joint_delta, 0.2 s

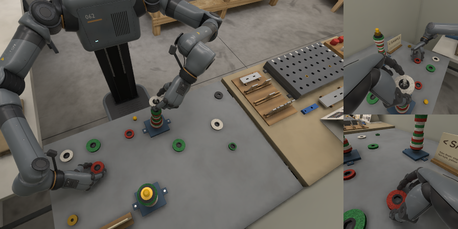R joints 50 58 -49 64 119 -68 -24, 616 -274 813, -39 40 -83, 79 61 -8, 31, tips 18 13 124, 26 77 125, 6 43 72, -13 40 64. L joints 55 58 -37 110 99 -67 33, 542 42 1020, -41 -42 -81, -80 59 9, 30, tips 17 -16 124, 26 -79 125, 6 -45 65, -14 -43 57. Torso joints 589. Camera 873 -102 1555, -42 27 -87, 45 89 6

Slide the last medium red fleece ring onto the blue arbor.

R499499500499500502499485t500508499i500494499m500500497r500500497 L484503481505485526495485t500493499i500506499m500500500r500500500
